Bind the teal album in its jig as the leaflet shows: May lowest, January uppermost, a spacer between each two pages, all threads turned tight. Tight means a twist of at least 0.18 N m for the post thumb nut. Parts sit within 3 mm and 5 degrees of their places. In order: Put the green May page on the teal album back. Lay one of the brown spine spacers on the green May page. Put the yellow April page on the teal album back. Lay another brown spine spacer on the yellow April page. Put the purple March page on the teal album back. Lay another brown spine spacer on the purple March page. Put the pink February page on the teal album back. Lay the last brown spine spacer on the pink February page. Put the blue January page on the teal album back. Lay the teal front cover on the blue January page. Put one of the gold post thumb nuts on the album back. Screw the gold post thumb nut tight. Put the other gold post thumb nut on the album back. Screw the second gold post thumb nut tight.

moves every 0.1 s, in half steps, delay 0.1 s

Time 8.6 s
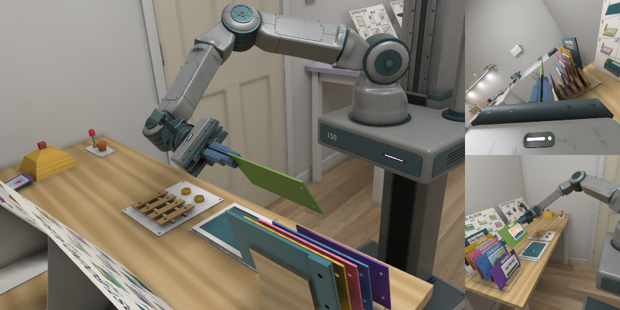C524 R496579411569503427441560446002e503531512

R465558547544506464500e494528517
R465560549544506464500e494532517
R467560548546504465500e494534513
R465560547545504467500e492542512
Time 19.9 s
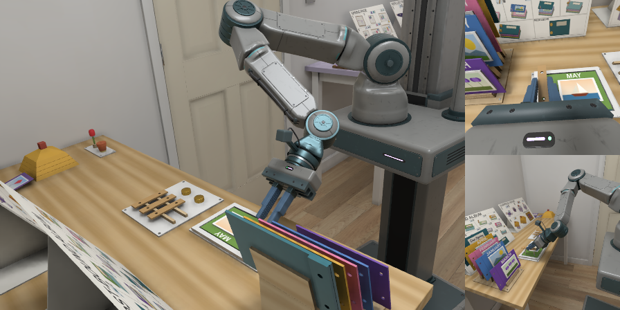C524 R507615415442558443430500572019e503530508

R500518500
R500524500
R500528500e496526488
R500530500e496526486
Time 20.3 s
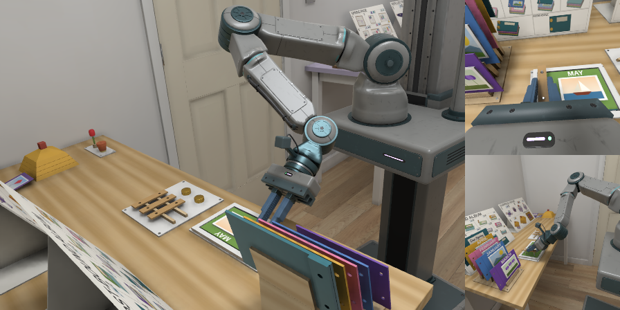C524 R507619415442558443430500572019e502533507

R500530500
R499526502
R499516502
hold
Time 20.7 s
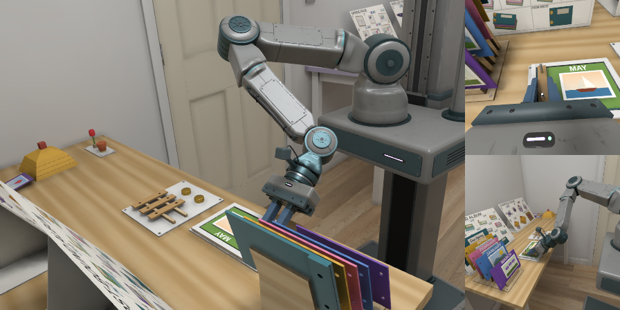C524 R507625415442558443430500572019e501539506

hold
R500498500499500502510
R500498500499500502507
R500498500
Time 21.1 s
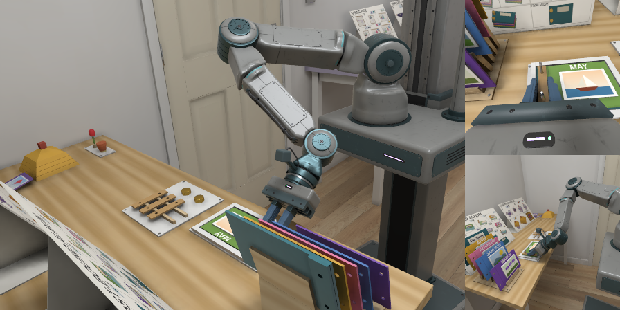C524 R507625415441557443430500572029e501539506

R500486500
R500468500
R501438498501500498500e515436511
R500420494501494498500e525416521
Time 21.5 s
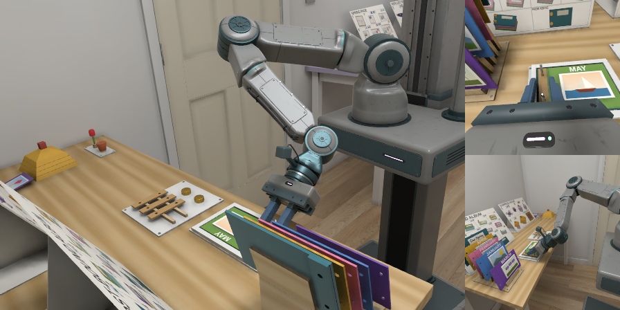C524 R507621415441557443430500572026e502533507

R496430475496476492500e525426544
R489456458494458485500e521452562
R485474451493446483500e516474560
R487480449491442482500e510488546
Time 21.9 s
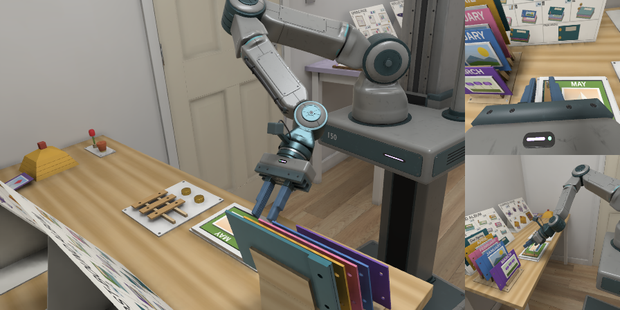C524 R506609409458559432418506556026e507521517

R489482450491442482500e501504530
R489484452489444484500e493520515
R489482452487444483500
R490482454482444484500
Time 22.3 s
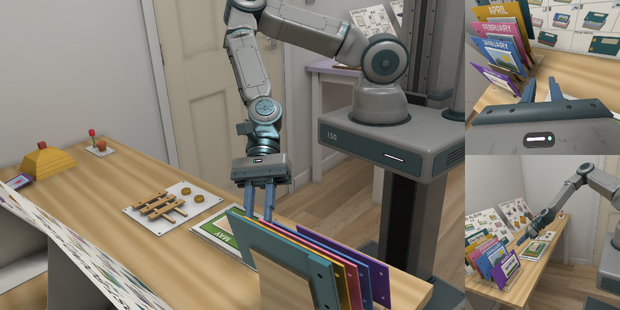C524 R504605399495557418404520520026e506524520

R488478454478446484500
R487480456473450485500
R488478454469452485500e475598462
R487478456463456485500e480586439
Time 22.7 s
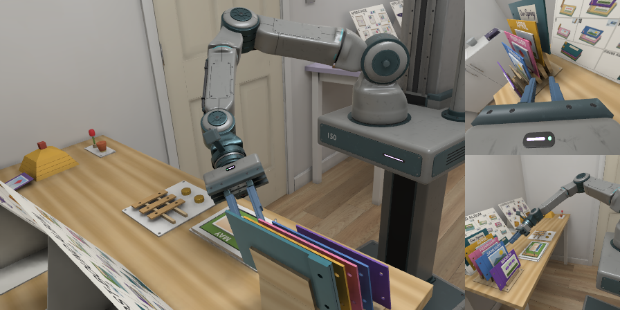C524 R501601390532543415407530480026e501541515

R487474458459460484500e489568425
R487476462459462484500e498548404
R490478467464468488500e505530398
R492480472470474490500e511514396
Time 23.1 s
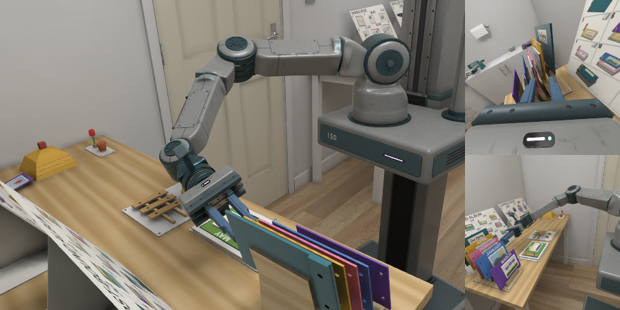C524 R499597383557518420419530450026e499551502

R496484482477482492500e513508418
R496490488485488495500e513506443
R497494495492494497500
hold
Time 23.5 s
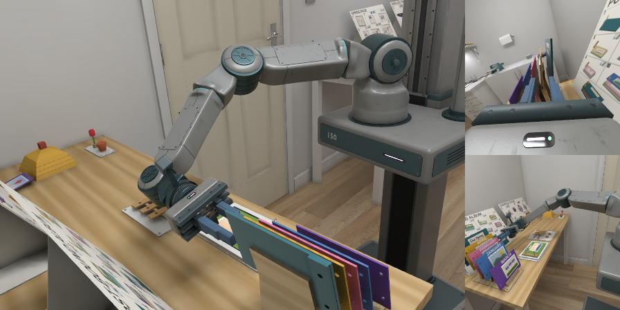C524 R497594378569501427429524433026e502553484

hold
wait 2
R503500497500500500489
R506500494
R509502492500498500500
